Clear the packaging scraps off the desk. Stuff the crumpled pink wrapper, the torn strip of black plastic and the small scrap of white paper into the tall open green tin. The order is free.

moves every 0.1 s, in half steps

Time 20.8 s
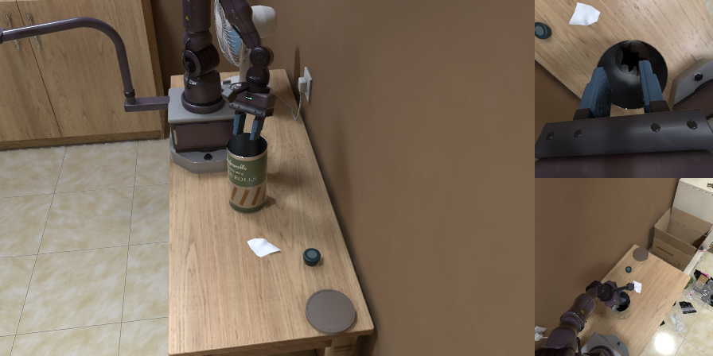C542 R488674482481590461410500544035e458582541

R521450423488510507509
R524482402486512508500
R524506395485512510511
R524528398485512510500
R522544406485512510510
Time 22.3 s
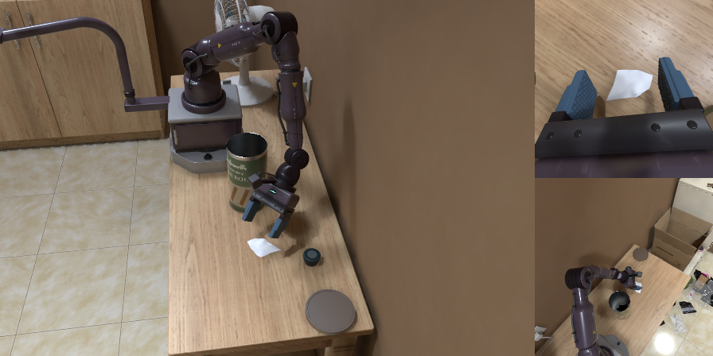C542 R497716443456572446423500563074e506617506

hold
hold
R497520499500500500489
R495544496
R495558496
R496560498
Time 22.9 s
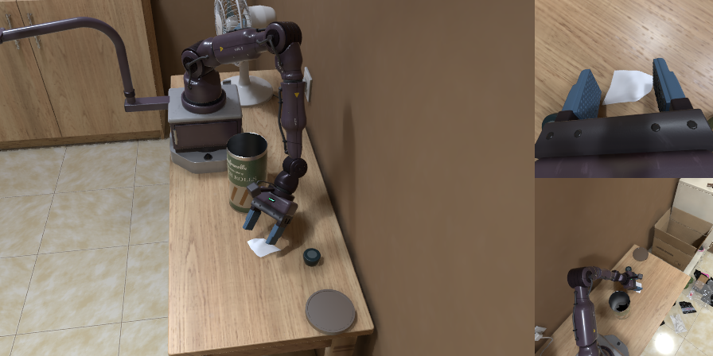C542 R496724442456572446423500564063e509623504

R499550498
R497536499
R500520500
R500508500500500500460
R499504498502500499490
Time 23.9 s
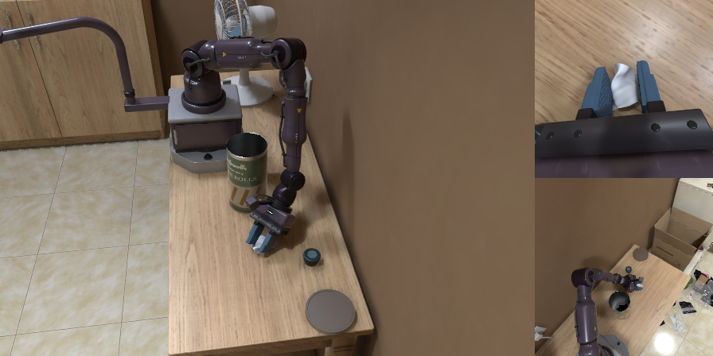C542 R496732441455572447423499564030e512631502

R502502499499498498490
R502502499499498498490
R500504500500500500490
R500504500502500499490
R501504502502500499494
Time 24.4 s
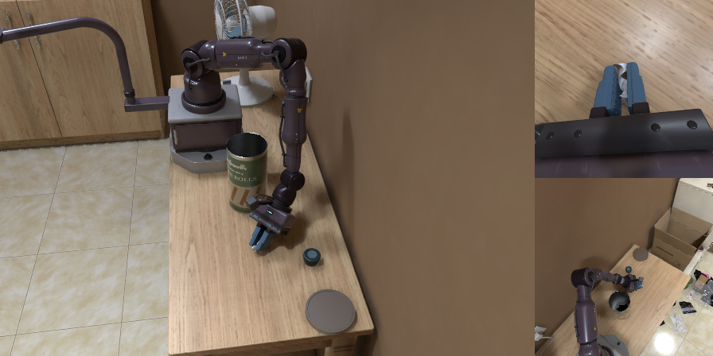C542 R495732441456572446422500563011e512631503

R501504502500500500495
hold
hold
hold
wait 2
R500498500
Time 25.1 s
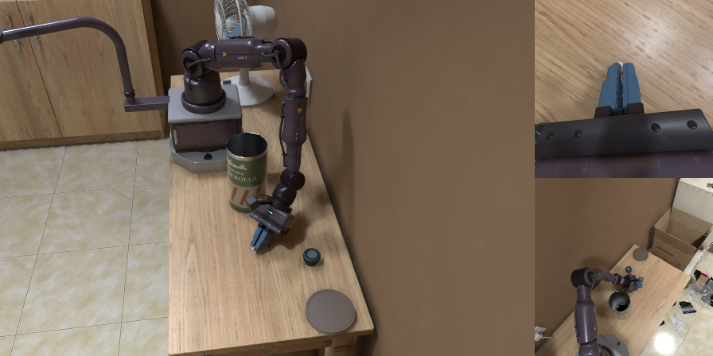C542 R496732441456572446423500563004e512631503

R500472500
R500440500
R500412500
R500396500
R500390500
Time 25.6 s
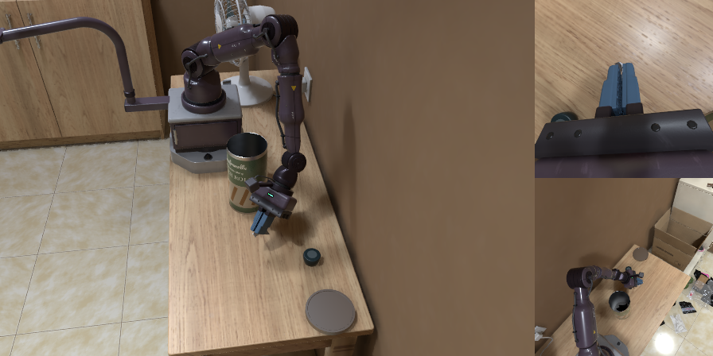C542 R496714442456572446422500563003e505616506

R500392500
R499392498
R498392501500500500495
R497394511502500499500
R495398522503500498500
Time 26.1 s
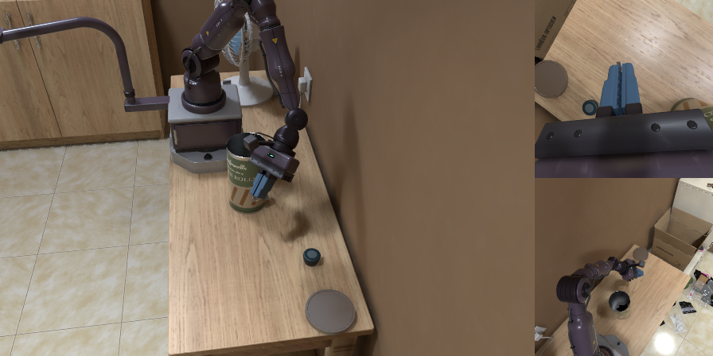C542 R495685443457572446422500563002e489597514

R490416549505498497500
R483438574505496497500
R478468594505496497500
R475492603507496496500
R474508606507496496500
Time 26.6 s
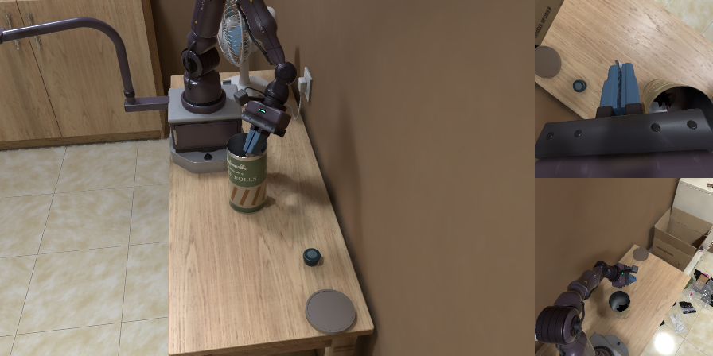C542 R491671463461576448420500560002e472585530

R475514603507496496500
R479514586505498497500
R485510566505500497500
R492506536
R497504511
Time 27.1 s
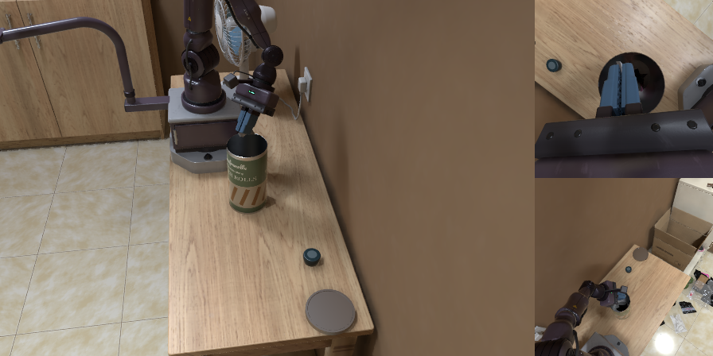C542 R486673483465580451419500558002e461582539

hold
hold
R501516502507498496500
R502532503512498493500
R502540503514500489500
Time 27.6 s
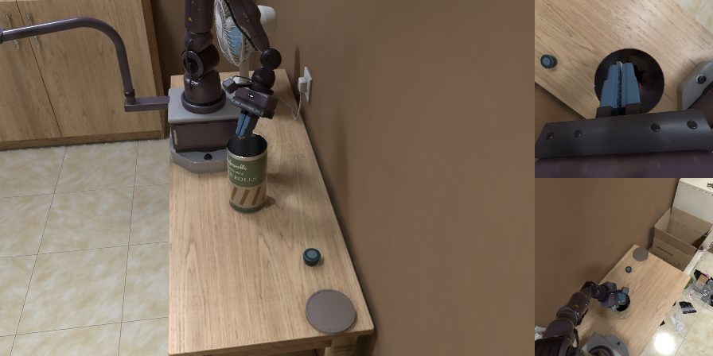C542 R486677483467583454419500558002e462582538

R503544501518500487500
R501550502516500488500
R502552503511500491500
R501548502507500496500
R500540500502500499530
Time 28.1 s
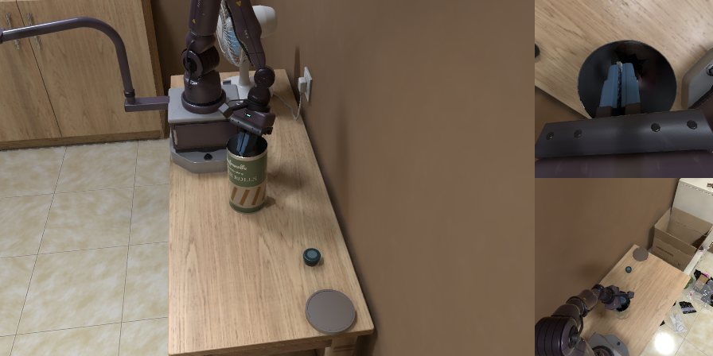C542 R486690484474590465419500558002e470584532

R500522500500500500500
R501506502
hold
hold
hold
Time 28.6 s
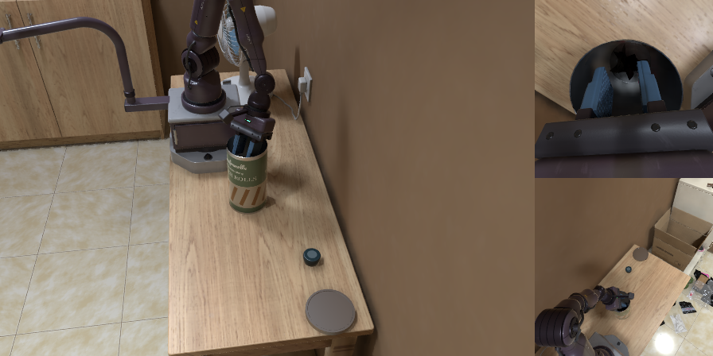C542 R486693484474590465419500558032e473585530

hold
hold
R501468502
R502434503498500501500
R505410504493500504500
R508398509486500511538
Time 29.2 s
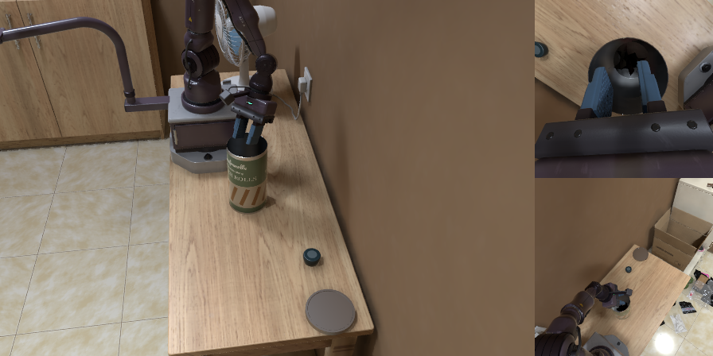C542 R487678485473588461419500558032e463582537

R517394523479500515500
R523400533476500518540
R523420533479500515534
R520442528484502512500
R511468517491502508500
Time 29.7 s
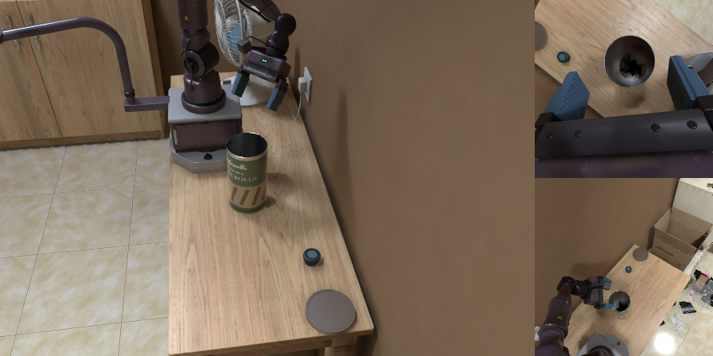C542 R493657492462576447419500558094e452581545

R503488505
hold
hold
hold
hold
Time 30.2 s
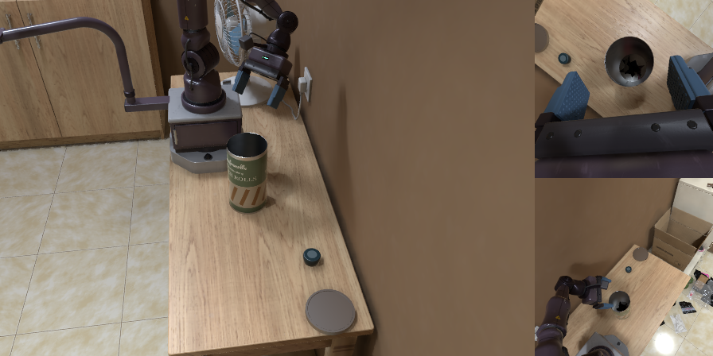C542 R493656492461575447419500559094e452581546

hold
hold
hold
hold
hold
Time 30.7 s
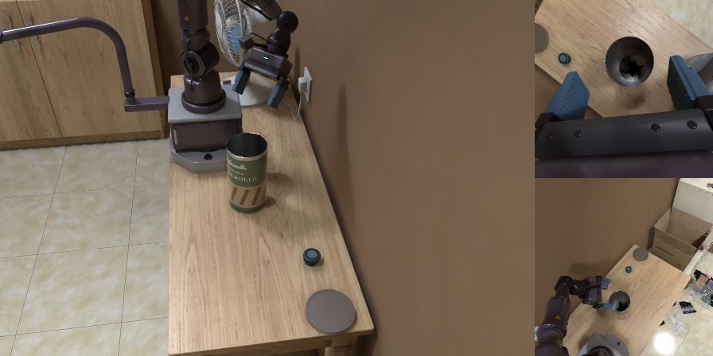C542 R493656492461575447419500559094e452581546

done
